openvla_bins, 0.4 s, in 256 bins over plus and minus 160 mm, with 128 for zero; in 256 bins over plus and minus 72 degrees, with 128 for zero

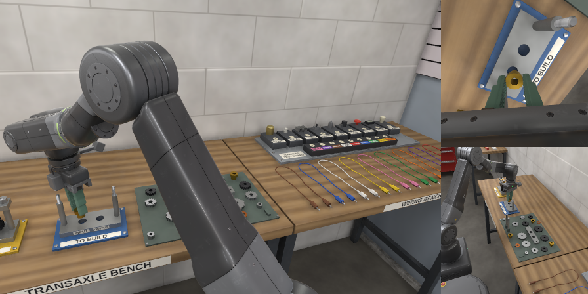R -367 157 760, 5 92 40, 79 21 -57, 25. Base. Camera 564, 6 -89 -45

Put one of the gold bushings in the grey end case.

127 138 133 127 128 128 0 128 128 128
